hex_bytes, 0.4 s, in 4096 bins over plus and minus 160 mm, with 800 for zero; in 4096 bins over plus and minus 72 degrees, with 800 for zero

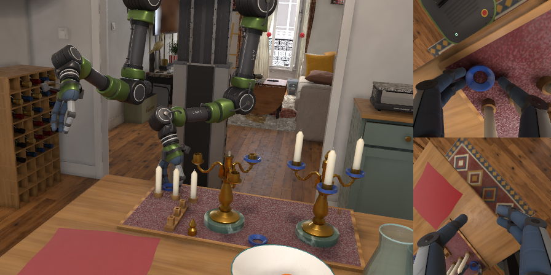R -433 378 1243, -13 94 -32, -63 17 76, 51, tips 0 -35 145, 12 33 146, -12 33 146. L -95 600 1355, -2 100 2, 68 3 -73, 57, tips 0 37 145, 12 -37 147, -12 -36 146. Base. Camera 632, 2 30 96, 100 -6 0

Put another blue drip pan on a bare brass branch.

8008008008008008009878008008008008008008008008007FE7F5806800800800BCB8007B680180084780180081C801800800800
